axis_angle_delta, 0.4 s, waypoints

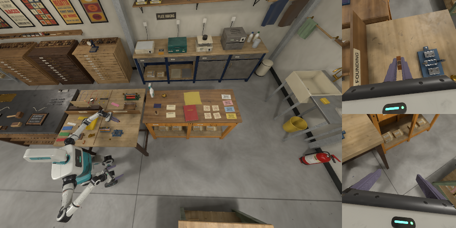R 508 -296 182, 47 22 -86, 42 -91 0, 128. L 599 379 109, 43 -22 -88, -45 -89 0, 15. Base. Camera 1071 -671 1601, 15 48 -86, 91 -40 -6

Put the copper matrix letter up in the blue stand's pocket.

right position: 0.0 0.0 0.0
left position: -1.8 -3.2 -0.1; rotation: -0.01 0.01 1.00 24.0; gripper: 0.7
base: 0.0 0.0 0.0
